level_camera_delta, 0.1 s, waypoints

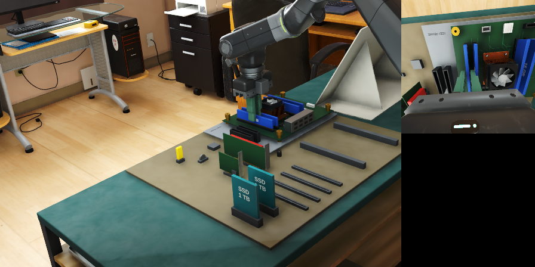R 93 611 1367, 0 100 0, 73 0 68, 11. Base. Camera 670, -4 43 90, 100 10 0

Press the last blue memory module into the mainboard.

R500497499500501500502 B500500501
